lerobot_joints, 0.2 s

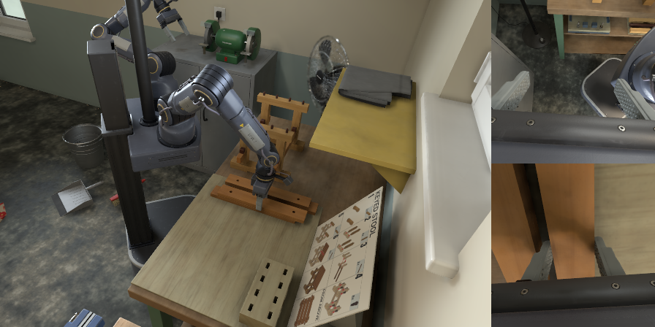R joints 71 34 27 108 -52 36 34, 302 -492 40, 0 0 -100, -66 -75 0, 52. L joints -45 -66 -31 112 -31 99 -40, 190 381 376, 43 -44 -79, -71 -70 0, 110. Torso joints 564. Base. Camera -101 -1291 928, 30 72 -62, 94 -34 5
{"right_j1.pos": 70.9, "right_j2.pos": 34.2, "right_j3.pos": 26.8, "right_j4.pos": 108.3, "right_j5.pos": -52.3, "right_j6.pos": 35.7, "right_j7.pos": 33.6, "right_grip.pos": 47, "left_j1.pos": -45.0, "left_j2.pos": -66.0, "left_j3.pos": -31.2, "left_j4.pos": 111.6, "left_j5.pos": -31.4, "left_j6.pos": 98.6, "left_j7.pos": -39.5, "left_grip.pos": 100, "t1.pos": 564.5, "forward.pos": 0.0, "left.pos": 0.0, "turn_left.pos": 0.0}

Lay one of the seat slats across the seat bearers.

{"right_j1.pos": 70.9, "right_j2.pos": 33.9, "right_j3.pos": 26.9, "right_j4.pos": 108.5, "right_j5.pos": -52.1, "right_j6.pos": 35.8, "right_j7.pos": 33.6, "right_grip.pos": 38, "left_j1.pos": -45.0, "left_j2.pos": -66.1, "left_j3.pos": -31.2, "left_j4.pos": 111.6, "left_j5.pos": -31.4, "left_j6.pos": 98.6, "left_j7.pos": -39.6, "left_grip.pos": 100, "t1.pos": 564.5, "forward.pos": 0.0, "left.pos": 0.0, "turn_left.pos": 0.0}
